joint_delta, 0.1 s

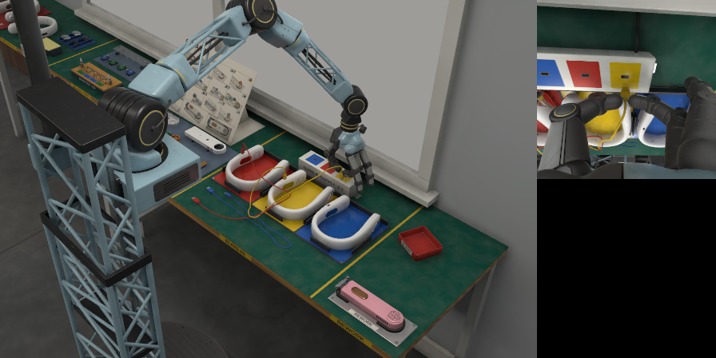R joints -13 74 -32 79 -136 -46 -126, 791 -90 84, -10 -2 -99, 3 -100 2, 9, tips 0 -18 158, 30 101 173, 0 13 160, -30 102 173. Torso joints 699. Base. Camera -637 -1230 1489, 54 57 -62, 73 -68 0

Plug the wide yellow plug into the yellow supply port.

R514477531545534572449491t500504499i500499500m500493498r500499501 B500500500
